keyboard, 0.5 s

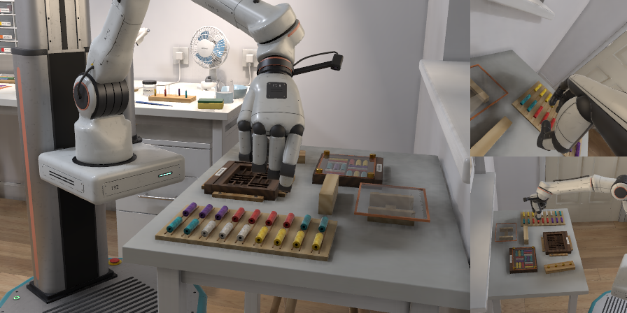R 87 309 916, 0 100 1, -7 1 -100, 25, tips 23 34 154, 23 99 157, 9 62 105, -14 57 94, -31 56 85. Base. Camera 377, 0 27 96, 100 -1 0

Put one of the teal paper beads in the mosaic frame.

> d35 f10 s26 e10 x1
